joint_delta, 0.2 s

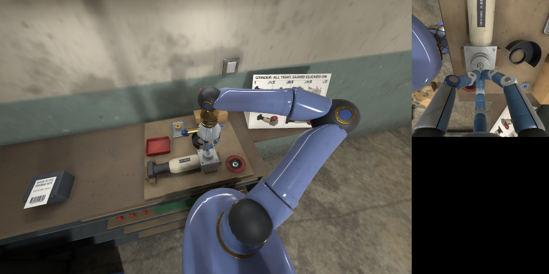R joints -113 -58 -73 127 -55 83 93, 376 28 155, 1 0 -100, 86 -50 0, 2, tips 0 -8 147, 8 5 147, -7 4 147. Torso joints 578. Base. Head -14 52. Camera 13 132 696, 60 -15 -78, -25 -97 0

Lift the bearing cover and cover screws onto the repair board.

R499499495503497496501520t500488500i509505500m490506500 B500500500 E499500
